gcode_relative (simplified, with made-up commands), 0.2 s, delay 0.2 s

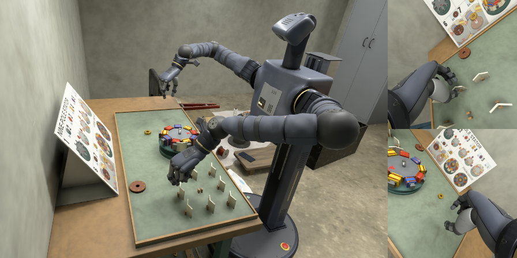R 480 -288 176, 0 0 -100, 92 39 0, 20, tips 15 22 124, 15 72 126, 6 44 74, -10 40 66, -21 39 59. L 570 211 78, 0 0 -100, -100 -2 0, 16, tips 15 -31 124, 24 -62 126, 6 -62 125, -10 -40 66, -21 -39 60. Base. Camera 795 808 628, -34 -81 -48, -93 34 9

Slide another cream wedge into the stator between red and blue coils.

T1 G91 G1 X0.0 Y0.0 Z0.0 A0.0 B0.0 C0.0 S19.7
T2 G91 G1 X0.0 Y0.0 Z0.0 A0.0 B0.0 C0.0 S16.4
